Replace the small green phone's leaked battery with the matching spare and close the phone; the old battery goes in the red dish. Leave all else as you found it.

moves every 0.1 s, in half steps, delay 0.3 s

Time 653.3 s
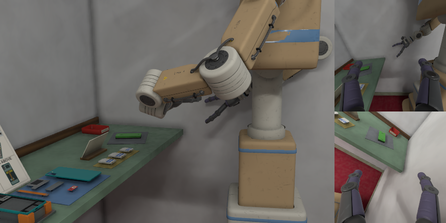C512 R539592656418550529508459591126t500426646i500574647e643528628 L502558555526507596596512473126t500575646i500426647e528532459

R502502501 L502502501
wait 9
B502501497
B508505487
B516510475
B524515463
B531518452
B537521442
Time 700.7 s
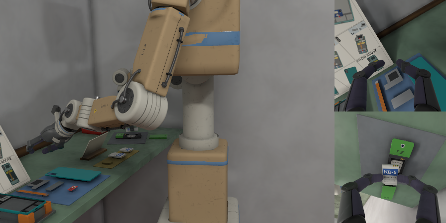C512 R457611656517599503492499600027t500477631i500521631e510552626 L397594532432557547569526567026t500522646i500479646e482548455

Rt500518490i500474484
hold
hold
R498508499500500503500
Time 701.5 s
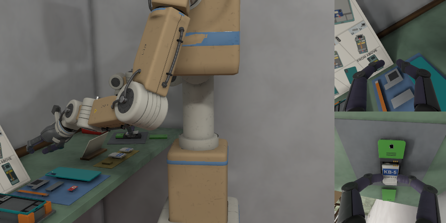C512 R456616658521598499503500600027t500478631i500521631e505550630 L397594531432557547569526567026t500522646i500479646e482548455

R500518500500498510500
R501522498500500513500
R503524500500500513500
R503514500
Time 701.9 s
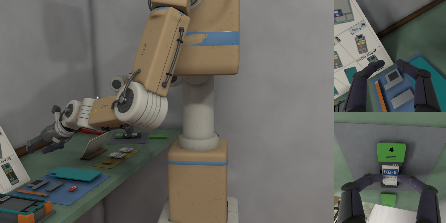C512 R455618658517599499503500600027t500478631i500522631e505550630 L397594531432557547569526567026t500522646i500479646e482548455

R503506500
R503504500500500500500
hold
hold
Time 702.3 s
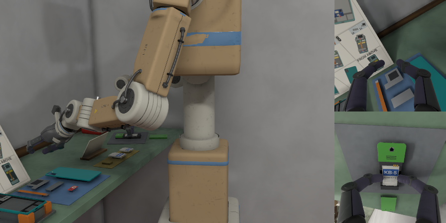C512 R455619658510599499502501600028t500478630i500522630e508551628 L397594531432556547569526567026t500522646i500479646e482548455

R503502500
hold
hold
R503502500
hold
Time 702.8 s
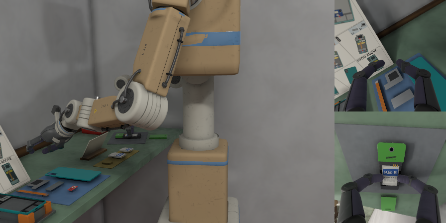C512 R455619658510600499503501600027t500478630i500522631e509551628 L397594531432557547569526567026t500522646i500479646e482548455

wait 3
Rt500517491i500474485
Rt500508496i500486494
R503504500t500499500i500499500
Rt500497500i500502500
Rt500495500i500505500
Rt500489501i500511500
Rt500492500i500510500
R501502498t500496500i500506500
Rt500500499i500501500
R501492498
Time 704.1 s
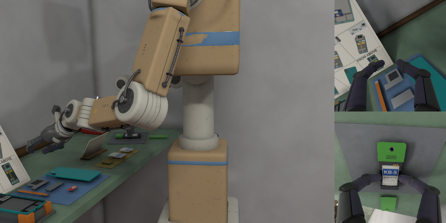C512 R455619658510599499502501600038t500472631i500526631e509551628 L397594531432557547569526567026t500522646i500479646e482548455

R500474500
R503468500502498507500
R510474497509496517500
R518486496514494524500
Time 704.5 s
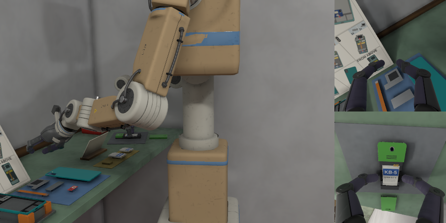C512 R455618658510599499502500600047t500468630i500532631e509552628 L397594532432557547569526567026t500522646i500479646e482548455

R522494497516494528500
R524498498515492529500
R527500498514490531500
R531502499514490531500
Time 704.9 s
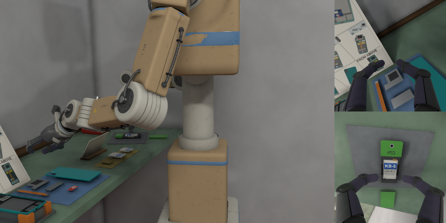C512 R457613658499600505500495600047t500468630i500531631e517554623 L397594532432557547569526567026t500522646i500479646e482548455

R534502498513488533500
R541502499510488533500e560490445
R548502499508490532500e554486450
R553502500501494531500e545486464
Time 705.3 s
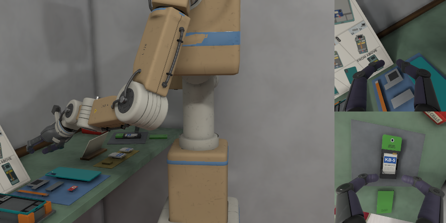C512 R462612658476596515496483599047t500468630i500531631e533555615 L397594531432557547569526567026t500522646i500479646e482548455

R554502499491498531500e539488489
R554502496481500531500e541488509
R546500495477502530500
R538498497477504530500
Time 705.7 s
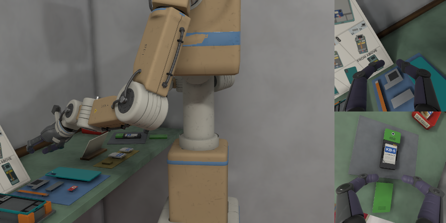C512 R471612658453587517494477597047t500468630i500531631e545552605 L397594531432557547569526567026t500522646i500479646e482548455

R532500497478504528500
R524510498483502522500
R514522501489502514500
R509524502495502506500
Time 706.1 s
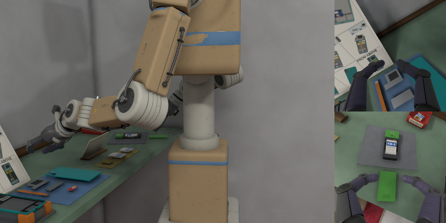C512 R480611657435576506499491600047t500468630i500531631e553549607 L397594532432557547569526567026t500522646i500479646e482548455

hold
R501504498
hold
hold
